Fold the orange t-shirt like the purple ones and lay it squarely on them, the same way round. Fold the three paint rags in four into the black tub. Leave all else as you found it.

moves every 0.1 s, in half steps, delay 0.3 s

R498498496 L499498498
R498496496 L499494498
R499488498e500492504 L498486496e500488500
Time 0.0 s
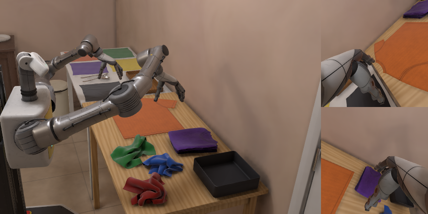C526 R517682650500600500599500517104t509490633i525612635m507613635r489613631e474644561 L434700753500600500401500483104t509510633i525388635m506387635r489387631e336697759

R497476499e500480504 L498476496e500478500
R496466497e500470504 L496468497e500468500
R498458496e500464504 L497458499e501462502
R498450496e498458505 L499450498e503454501
R499448498e498458505 L498448496e504452503
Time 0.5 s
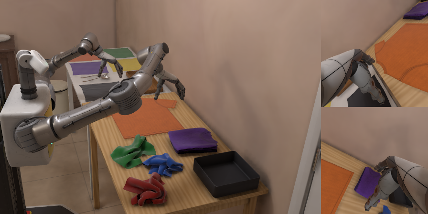C526 R517679650500600500599500517104t509490633i525612635m507613635r489613631e474642561 L434696753500600500401500483104t509510633i525388635m506387635r489387631e336694759

R499454498e500462504 L498454496e503456501
R496458497e502462504 L499458498e500458500
R498456496e500460504 L499454498e500456500
R498458496e500462504 L496456497e500458500
R498460496e500464504 L496460497e500460500
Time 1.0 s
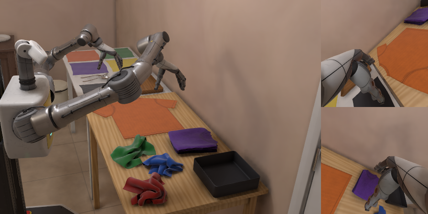C526 R517666650500600500599500517104t509490633i525612635m507613635r489613631e474631561 L434684753500600500401500483104t509510633i525388635m506387635r489387631e336683759

R499462498e502464504 L499462498e500462500
R499458498e500462504 L499458498e503458501
R496460497e500462504 L498458496e500458500
R496460497e502464504 L498460496e500460500
R498456496e500460504 L498454496e503456501
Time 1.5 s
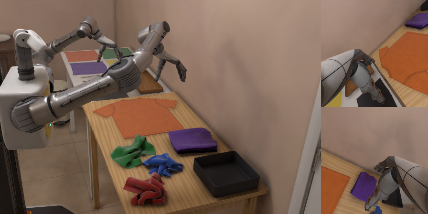C526 R518655650500600500599500517104t509490633i525612635m507613635r489613631e474620561 L434673753500600500401500483104t509510633i525388635m506387635r489387631e336672759

R499458498e500462504 L499456498e501458502
R498458496e500462504 L497458499e500458500
R498460496e500464504 L496460497e500460500
R498458496e500464504 L498460496e503460501
R496458497e501464506 L498458496e503460501
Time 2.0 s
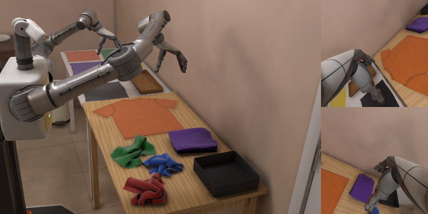C526 R517644650500600500599500517104t509490633i525612635m507613635r489613631e474608561 L434662753500600500401500483104t509510633i525388635m506387635r489387631e336661759

R497460499e503464505 L498458496e500458500
R499458498e502460504 L498456496e500456500
R498458496e502460504 L499458498e500456500
R498464496e504462503 L497464499e497460499
R498476496e502474504 L496476497e497472499
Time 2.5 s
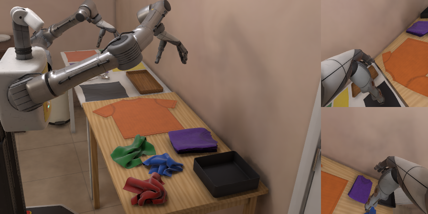C526 R517634650500600500599500517104t509490633i525612635m507613635r489613631e474598561 L434651753500600500401500483104t509510633i525388635m506387635r489387631e336650759

R498486496 L498486496
hold
hold
hold
hold
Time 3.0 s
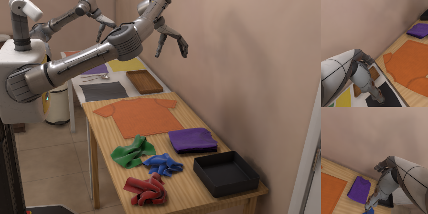C526 R518627650500600500599500517104t509490633i525612635m507613635r489613631e474589561 L434645753500600500401500483104t509510633i525388635m506387635r489387631e336642759

B500501501
R496498497 B496508507
B489521517
B482534526
B478542532
B477543534
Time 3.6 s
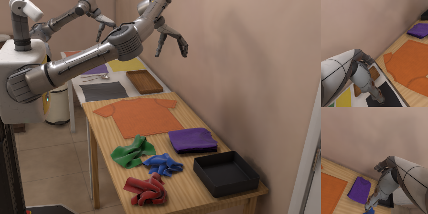C526 R517627652499600500598500518104t509490633i525612635m507613635r489613631e474589563 L433644754499600500402500482104t509510633i525388635m506387635r489387631e334642760

B479538530
B485527522
B494512510
hold
hold
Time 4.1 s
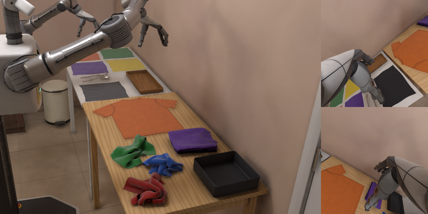C526 R494627690500600499596500529104t509490633i525612635m507613635r489613631e463589594 L399645782500600499404500471104t509510633i525388635m506387635r489387631e302642774

hold
hold
hold
hold
hold
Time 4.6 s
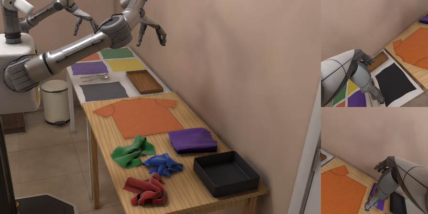C526 R493628692499600500595501530104t509490633i525612635m507613635r489613631e461590598 L396644783499600500405499470104t509510633i525388635m506387635r489387631e297642776

hold
R500498496
hold
R494500501503500501500
R490506507506500503500
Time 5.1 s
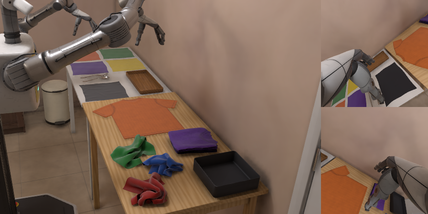C526 R492627693500600500595500530104t509490633i525612635m507613635r489613631e461589599 L395645784500600500405500470104t509510633i525388635m506387635r489387631e297642776

R485512515514500508500e505512502
R478520526522502515500e507518501
R468526538530502522500e511526499
R457528546537504530500e514534497
R447524554543506538500e517540493
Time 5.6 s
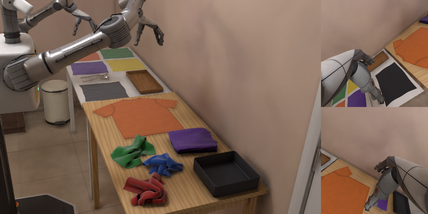C526 R490629696497600505595502530104t509490633i525612635m507613635r489613631e462591598 L395645784500600500405500470104t509510633i525388635m506387635r489387631e297642776

R438520557551510547500e519546489
R430510559557516558500e521554484
R429498557559520570500e521560484
R432482551561524583500e521568484
R441466541561530595500e520572478
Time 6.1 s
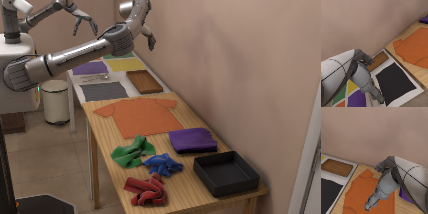C526 R477635711469586540593521529104t509490633i525612635m506613635r489613631e465599596 L395645784500600500405500470104t509510633i525388635m506387635r489387631e297642776

R455452531560534606500e518576474
R478442519558536619500e515580474
R504438503555538630500e512586473
R530440488552538638500e511588474
R554448473551538643500
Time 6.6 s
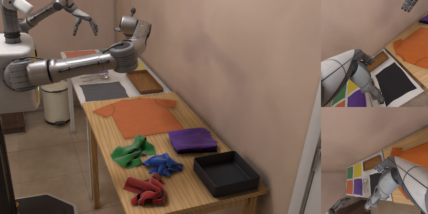C526 R459626727444513582563570532104t509490633i525612635m506613635r489613631e470615591 L395645784500600500405500470104t509510633i525388635m506387635r489387631e297642776

R573468458549536649500
R584494445549534653500
R590522435549534653500e494588481
R587554430548534651500e490582482
R575580425548536647500e488580482
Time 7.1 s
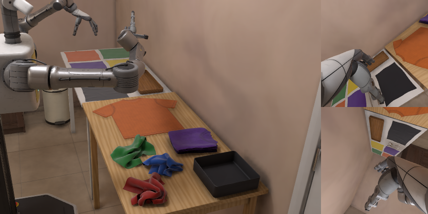C526 R472610723517439578473573563104t509490633i525612635m506613635r489613631e472634584 L395645784500600500405500470104t509510633i525388635m506387635r489387631e297642776

R556606424545538642500e486574483
R538624423541542635500e484568484
R516636421537544626500e482564485
R495638421531548615500e481558483
R479634420523550606500e481552485
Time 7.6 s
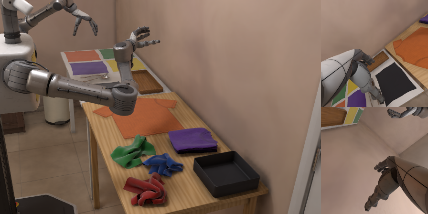C526 R497629704591502541461476589104t509490633i525612635m506613635r489613631e470654577 L395645784500600500405500470104t509510633i525388635m506387635r489387631e297642776

R464624422517552593500e482546487
R452614424511552583500e483542489
R446598427507550571500e484536491
R447582431500546559500e486530492
R447568436497540549500e487526493
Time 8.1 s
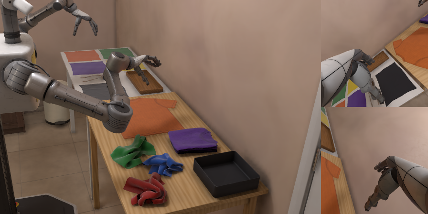C526 R494669682558580517544452576104t509490633i525612635m506613635r489613631e465669571 L395645784500600500405500470104t509510633i525388635m506387635r489387631e297642776

R451556443494536540500e488522495
R459544450492530532500e489518497
R466532459493524524500e493514499
R473520471495518516500e496510500
R482510480497510511500
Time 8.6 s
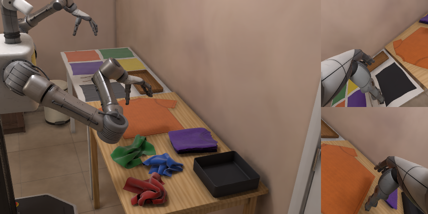C526 R479692664514599505587486548104t509490633i525612635m506613635r489613631e460679567 L395645784500600500405500470104t509510633i525388635m506387635r489387631e297642776

R492504489497504506500
hold
hold
hold
hold
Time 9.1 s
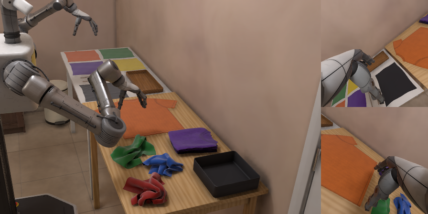C526 R472697657500600500594500535104t509490633i525612635m506613635r489613631e459681566 L395645784500600500405500470104t509510633i525388635m506387635r489387631e297642776

hold
R498496496
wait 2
L500500496
R498502496t500501500i500499500m500499500r500499500 L504514495500502500500t500497501i500502501m500501500r500501500
R498506496m500498500r500498500 L513530495500504500500t500491502i500505501m500503500r500504500
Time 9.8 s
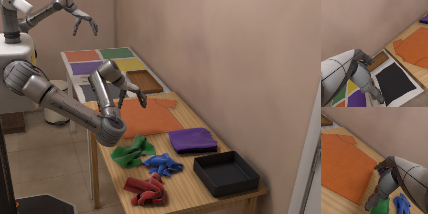C526 R472697657500600500594500535104t509490633i525612635m506613635r489613631e459681566 L395645784500600500405500470104t509510633i525388635m506387635r489387631e297642776

R498508496t500504501i500498501m500498500r500498500 L520546491500504500500t500498500i500502500r500503500
R497510495i500497500 L525556487502506499500t500493501i500502500m500503500r500505500
R497512495i500498501r500498500 L527566483502506499500t500479502i500508501m500507500
R497514495t500508501i500496501m500498500r500495500 L530572479499506498500t500500499i500495498m500503500
R497518495t500500499i500499500r500499500 L532576476499508498500t500504498i501492497m500504500r500504500
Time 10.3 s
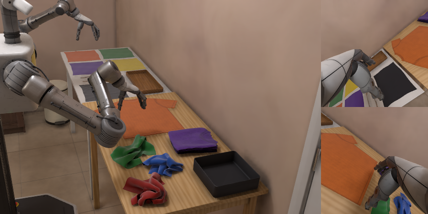C526 R472699657500600500594501535102t509493634i525611635m506611635r489611631e458682566 L399653783499600500404499472096t510505634i525395637m506390635r489390631e297643776

R497518495t500501499i500497499m500496500r500497500 L534578475501508497500t499507498i501492497m500504500r500505500
R497518495t500501499i500498499m500495500r500496500 L532580471501506497500t500498499i500500498m500505500r500505500
R497520495t501504500i500497500m500495500r500495500 L530580468501506497500t501496500i500502498m500505500r500505500
R496522493t501504500i500496500m500495500r500495500 L529578466t501496500m500505500r500505500
R496522493t500508501i500496501m500498500r500495500 L527574465501504497500t501495500i500504499m500505500r500505500
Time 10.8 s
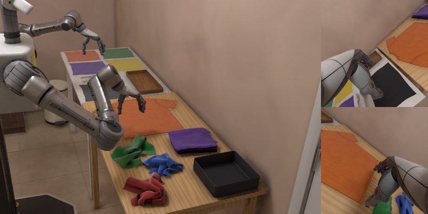C526 R472703656500600500593500535093t510497634i525605636m506607635r489607631e457684564 L408674778499600500402499479086t510500634i525398638m506398635r489397631e298647776

R496522493t501522500i500488501m500494500r500495500 L520568462499504498500t501495500i500503500m500505500r500504500
R497524495t500502500i500499500m500497500r500498500 L516562457t501495500i500504500m500505500r500505500
R497524495t500498499i500500499m500495500r500496500e494506489 L513554452t501496500i500504500m500504500r500504500
R496524493t499495499i500500499m500495500r500495500 L512548446502500499500t501496500m500504500r500504500
R496522493t500502500m500495500r500495500 L510546435t501496500i500504500m500504500r500504500
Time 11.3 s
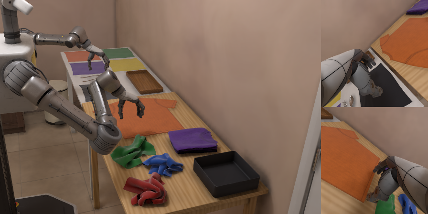C526 R471710655499600500594501535068t512514635i525595637m506600635r489599631e454687562 L415694769500600500402499483072t512492634i525403636m506406635r489405631e302653776

R496522493t501504500i500496500m500495500r500495500 L513544427499498498500t501496500i500504500m500504500r500504500
R496524493t501504500i500495500m500495500r500495500 L513542420t501496500i500504500m500504500r500504500
R497522495t501504500i500495500m500495500r500495500 L513538420500498500500t501496500i500504500m500504500r500504500
R498516496t501504500i500495500m500495500r500496500 L511526437500498500500i500504500m500503500r500503500
R498510496i500495500m500496500 L507516458500498500500i500505500
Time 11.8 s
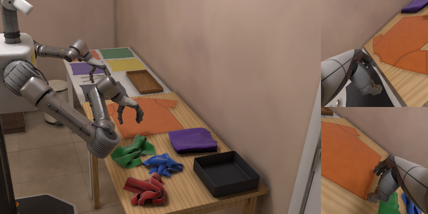C526 R470717654500600500594501535066t512511634i525594636m506592635r489592631e452690559 L419708752500600500402500482059t513486634i524409636m506412635r489412631e309667775

R496508497t500505500i500497500m500499500 L505512468t500495500i500503500m500502500e522566470
R496506497t501516498i500492499m500495499 L504512470t501486498i500507499m500505499e528640414
R498506496t500501500i500499500m500499500r500499500 L504512470500498500500t500499500i500502500m500501500r500502500e540674369
R499510494t500508499i500493500m500495500r500497500 L503520460e546644368
R499516494t499496501i500500501m500500501r500499500 L507526446501498502500t499506501i500499500m500499500r500502500e539586408
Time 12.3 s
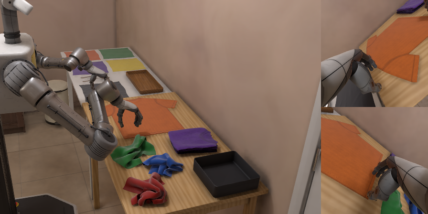C526 R470721653499600500594501535053t513518634i525586635m506586635r489587631e450692558 L422714739500600500402500480048t514480634i524416636m506417635r489415631e317684769

R497518495r500497500 L509528445503496501500
R495518496t499497501i500499500m500499500r500499500 L508528452i500501500
R496516497m500499499r500496500 L507528455500496500500t500497500i500502500r500501500
R498514496t500508499i500495499m500497499r500495500 L508526457500496500500t500499500i501500500
R498512496t500502500i500498500m500498500r500499500 L508524461500496500500t500498500i500501500r500501500
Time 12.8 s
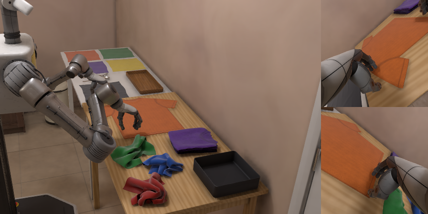C526 R470725652499600500593501535046t514521634i525582636m506584636r489584631e449693557 L424721727500600500403500477046t513481634i524418635m506418635r489417631e326715742

R498510496t500503500i500498500m500500501r500497500 L506520465500496500500t500501500m500501500
R496506497t500509498i500494499m500498500 L504516473
R496504497t500499500i500499500r500498500 L501512481500498500500
Rm500497500 L500506488
R499500498
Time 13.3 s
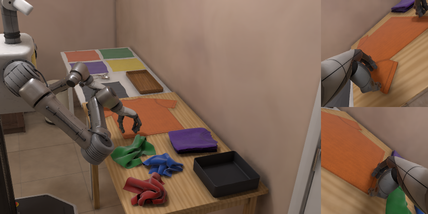C526 R470728652499600500594501535038t514525634i524578635m506581635r489580631e447695556 L426728717500600500404500474044t514479634i525419635m506418635r489418631e329720734

Lt500499500
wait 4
L497498499
hold
L497498499
hold
hold
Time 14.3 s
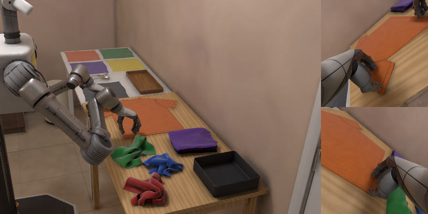C526 R469729652500600500594501535037t514524634i525577635m506578635r489578631e447695555 L426729715500600500404500473044t514479634i524420635m506419635r489418631e329721732

R498502501 L497502499
R498508501e502498499 L497506499
R499512498 L499510498
R499512498 L499512498
R500514500 L499514498
R498514501 L499514498
R498510501 L497510499
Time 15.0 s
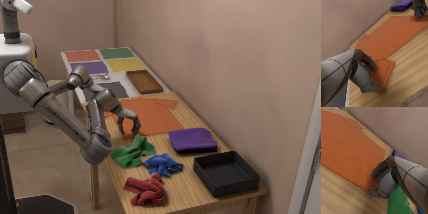C526 R469731652500600500593500535037t514524634i525577635m506578635r489578631e447695555 L426730715500600500404500473044t514479634i524420635m506419635r489418631e328722731

R499506498 L497508499
R499504498
Ri501501500
R499504498500500500500 Lm500501501
Rm501500500 Li501500500
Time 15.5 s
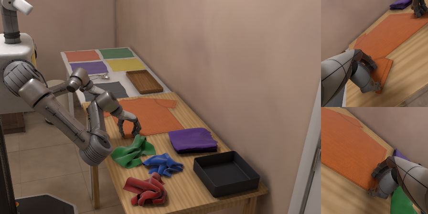C526 R470734652500600500594500535037t514524634i524577635m506578635r489578631e446697555 L426734715500600500404500473044t514479634i525420635m506419635r489418631e326722730

Ri500502500 Lt500501500i501499500
Rt500502500i500500501m500499500r500498500 Lt500499500i500501500m500502500r500502500
R500502500t500506499i500498500r500495500 L500502500t500494500i500503500r500505500
R501504502t501517496i499492498m500496499r500494500 L503502501t501481496i499510498m500505498r500506500
R503504501t503531490i498483495m500491498r500495500 L504502500t503467490i498519496m500510497r500505500
R503502501t504536484i498479493m500488496 L504502500t504461483i498524493m500514496r500504500
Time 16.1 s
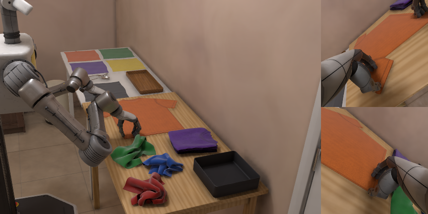C526 R470734652500600500594499535036t514525634i525576635m507577635r489577631e445697555 L426734715501600500404501473043t514479634i525420635m506420635r489420631e326722730

Rt502527487i499483494m499489497r500496500 L503500501t502473487i499518494m500512497r500505500
R501498502t501518492i499486496r500496500 L503498501t499489496i499510497m500508499r500507500
R503498501t500516493m500496500r500496500 L503498501t499494499i499509498m500503501r500507500
R503500501t500514494m500495500r500495500 L504498500t498497500i499508499r500506500
R504500500t500512495i498487496r500495500 L504498500t498500501i500506499m500501501r500505500
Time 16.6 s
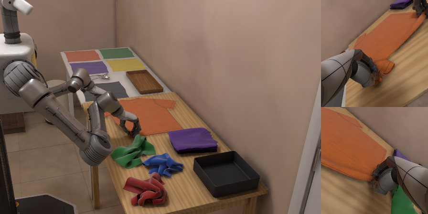C526 R471734653500600500594500535000t519550627i524564632m506564631r489569631e446697555 L427734716500600500404500473000t520446625i524438632m506436631r489428631e327722730

R504500500t500510496r500496500 L504500500t498502502i500505499m500501501r500505500
R504502500t500510497i499488497r500497500 L503500501t498503502i500504499m500501501
R503502501t500513495i499486496m500495499 L503500501t498501502i499504499r500503500
R503502501t501519491i498483494m500493498r500498500 L504500500t499494498i499508497m500503500
R504502500t502524487i497480492m500491497r500498500 L504500500t500489495i498511496m500504499
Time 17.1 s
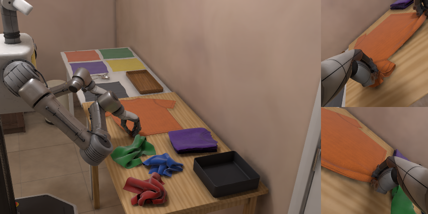C526 R472734653500600500593500536000t519550629i524563634m506563633r489563631e446696556 L429734716500600500404500473000t519449628i524439634m506438633r489438631e328722731

R504502500t502525486i497480491r500497500 L504500500t502478488i497518492m500508497r500501500
Rt503527484i496479490m500491496 L505500502t502477487i497519491
R503502501t503529484i494479490m499490496 Lt502476486i498521490m499506497r500502500
R503502501t503529483r499499500 L503502501t502477486i500523490
Rt503529483m499489495r499498500 Lt502477486m500504498r500502500
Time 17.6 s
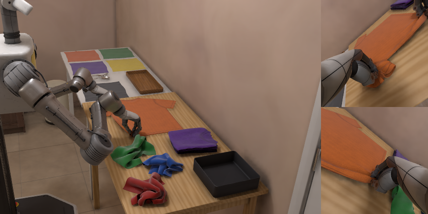C526 R473734654500600500593500536000t519550630i528560634m506560634r489559631e446696556 L430734716500600500404500473000t520446628i522438634m506444632r489440631e330722731

Rt503529483i489482492m500489495r500498500 Lt502478487i495523490m500503500
Rt503529483 Lt502477486i497525489r500501500
Rt503529483m500488495r500499500 L498502501t502477486m500502500r500501500
Rt503530482i489481491r500499500 Lt502476485i497526488m500503499r500502500
Rt504531482m500488494r500498500 Lt502476485
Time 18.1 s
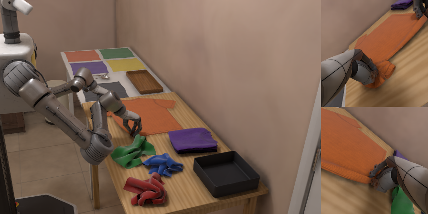C526 R474734654500600500593500536000t519552630i532558634m506560634r489556631e447696556 L431734716500600500404500473000t520444628i523438635m506449630r489443631e331722731

Rt504531481i490479490 Lt502476485
Rt504530481m500487494 Lt502476485i495526488m500502499r500501500
Rt504530481i492476489 Lt502476485
Rt504530481i493475488 Lt502476485
Rt504531481i494474487 Lt502475485i495527488r500501500
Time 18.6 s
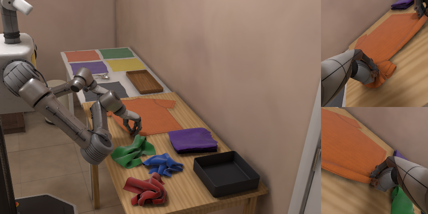C526 R474734654500600500593500536000t519552630i527560635m506560635r489554631e447696556 L431734717500600500404500473000t520443628i525438635m506451630r489445631e331722731

Rt504531481 Lt502475484
Rt504531481 Lt503475484i495527487m500502500
Rt504531481 Lt503474484i495528487
Rt504531481 Lt503474483m500502499r500501500
Rt504531481 Lt503474484
Rt504531481 Lt503474483m500502499
Rt504532481 Lt503474483
Rt504532481 Lt503474483m500502499r500501500
Rt504532480m499487493r500499500 Lt503474483i493528487
Rt504532480i494472486m499486493 Lt503474483
Rt504532480 Lt503473483
Rt504532480 Lt503473483
Rt504532480i494473487 Lt503473482i494529486
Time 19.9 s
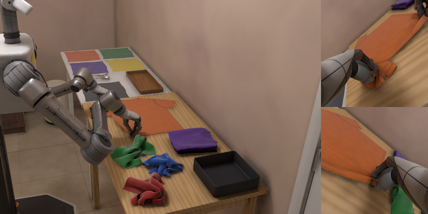C526 R474734654500600501593500536000t519552631i526562636m506560635r489554631e447696556 L431733717501600500404501473000t520443629i526439636m506453630r489448632e331722731

R499504498t504532480 L500500500t503473482m500502499
R499500498t504532480 L500492500499500503500t503473482
R501496497497500504500t504532480 L503482501t503473482
R501492497t504532480 L506472503500498504500t503472482
R502488499497500504500t504532480 L509466504500498504500t503472482
R502484499498500505500t504532480 L511464503498498505500t503472482
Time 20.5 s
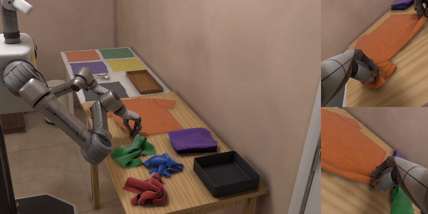C526 R474733654500600500593500536000t519552631i526562636m506559635r489553631e447696557 L431732717499600500404499473000t520443629i526438637m506453630r489448631e331722731

R503484501498500505500t504532480 L512466505498498505500t503472482i494530485
R503486501498500505500t504532480 L512468505498500505500t503472482r500498500
R503488501497500506500t504532480e513486507 L515468506498500505500t503472482r500497500
R504488500497500506500t504532480e514484508 L517470507498498508500t503473482
R507490501498500508500t504532480e512486509 L523470508498498508500t503473482
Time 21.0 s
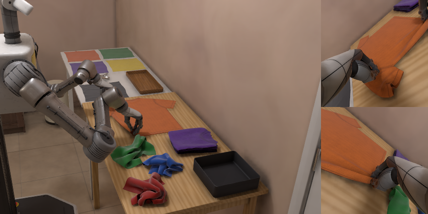C526 R475730654495600498593505536000t519552631i526562636m506559635r489553631e449694558 L434724718495600499404495471000t520442629i526438637m506453630r489448631e341720734

R508490502498500508500t504532480 L528470510498498508500t503473482
R509490504498500508500t504532480 L531472511498496508500t503473482
R511492503496500509500t504532480i494472486 L534474511499498510500t503473482e558472519
R511492503496500509500t504532480 L534478511499498510500t503473482e550462534
R511494503498500508500t504532480 L532484512498498508500t503473482e541458542
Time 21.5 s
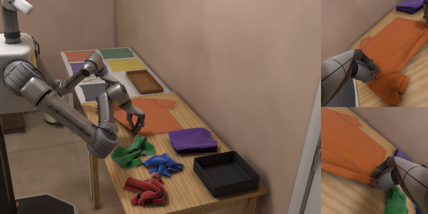C526 R476728655488599495593513535000t519552631i526562636m506559635r489553631e452690560 L440716720488599496405487470000t520442630i526438637m506453630r489445631e355717736

R509496504498500508500t504532480 L532492512496498509500t503473482e535460540
R509496504498500508500t504532480 L532496512496496509500t503473482e532460537
R511498503496500509500t504532480 L534500511498496508500t503473482e528458535
R511498503496500509500t504532480 L534502511497498506500t503473482e526458531
R511498503498500508500t504532480 L532502512497498506500t503473482e525458530
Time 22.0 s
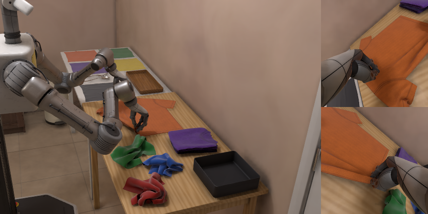C526 R479727656479598492591522535000t519552631i526562636m506559635r489553631e454688563 L449713724478597493408477469000t520442630i526438637m506453630r489445631e368708745

R511498503498500508500t504532480 L532502512497498506500t503473482e527458529
R511498503498502508500t504532480 L531502511497498506500t503473482e527458524
R511498503498500508500t504532480 L531504511497498506500t503473482e526458522
R510498501497500506500t504532480 L531508511497498506500t503473482e525460521
R510500501497500506500t504532480 L528512510498498505500t503473482e524470510
